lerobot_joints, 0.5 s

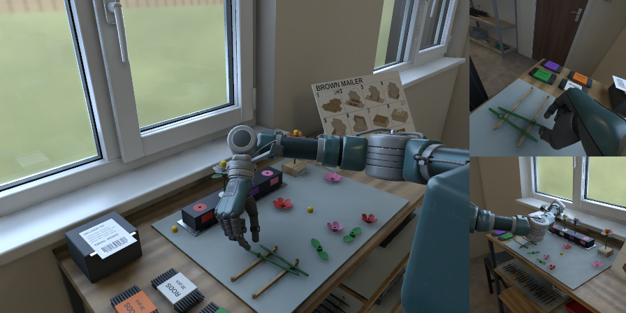R joints 72 9 -76 62 112 -93 -55, 476 89 848, -37 -18 -91, -43 90 0, 7, tips 14 31 124, 15 63 126, 6 44 74, -10 40 66, -21 39 59. Torso joints 619. Base. Camera -43 375 1329, 82 -40 -42, -45 -89 -3
{"j1.pos": 72.3, "j2.pos": 9.0, "j3.pos": -75.9, "j4.pos": 62.1, "j5.pos": 112.4, "j6.pos": -93.2, "j7.pos": -55.0, "grip.pos": 7, "thumb_x.pos": 14.4, "thumb_y.pos": 31.5, "thumb_z.pos": 123.7, "index_x.pos": 15.3, "index_y.pos": 62.9, "index_z.pos": 125.5, "middle_x.pos": 6.3, "middle_y.pos": 43.6, "middle_z.pos": 73.9, "ring_x.pos": -9.9, "ring_y.pos": 40.1, "ring_z.pos": 65.8, "little_x.pos": -21.3, "little_y.pos": 38.9, "little_z.pos": 59.2, "t1.pos": 618.7, "forward.pos": 0.0, "left.pos": 0.0, "turn_left.pos": 0.0}

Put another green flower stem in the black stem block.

{"j1.pos": 71.2, "j2.pos": 8.6, "j3.pos": -76.2, "j4.pos": 61.0, "j5.pos": 111.4, "j6.pos": -92.7, "j7.pos": -56.3, "grip.pos": 7, "thumb_x.pos": 14.5, "thumb_y.pos": 30.9, "thumb_z.pos": 123.7, "index_x.pos": 15.6, "index_y.pos": 63.2, "index_z.pos": 125.4, "middle_x.pos": 6.2, "middle_y.pos": 43.6, "middle_z.pos": 73.8, "ring_x.pos": -9.9, "ring_y.pos": 40.1, "ring_z.pos": 65.8, "little_x.pos": -21.4, "little_y.pos": 39.4, "little_z.pos": 58.9, "t1.pos": 618.7, "forward.pos": 0.0, "left.pos": 0.0, "turn_left.pos": 0.0}
